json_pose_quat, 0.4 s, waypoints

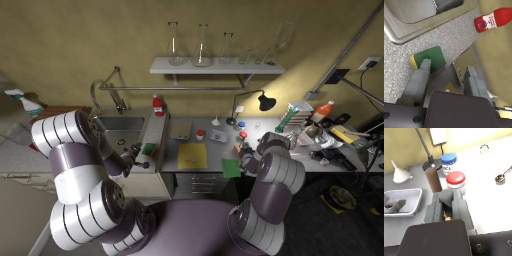R 531 -378 946, 94 -22 -26, -23 -97 0, 17. L 417 310 1079, 82 12 -57, 52 -58 63, 51. Base. Head 0 48. Camera 21 -1 1691, 67 0 -74, 0 -100 0
{"right": {"position": [0.531, -0.378, 0.946], "rotation": [0.068, 0.789, -0.092, 0.603], "gripper": 0.017}, "left": {"position": [0.417, 0.310, 1.079], "rotation": [0.164, 0.775, 0.428, 0.436], "gripper": 0.051}, "base": [0.000, 0.000, 0.000], "head": [-0.002, 0.838]}

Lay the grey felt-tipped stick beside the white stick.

{"right": {"position": [0.532, -0.378, 1.004], "rotation": [0.068, 0.789, -0.092, 0.604], "gripper": 0.012}, "left": {"rotation": [0.165, 0.775, 0.428, 0.435]}}
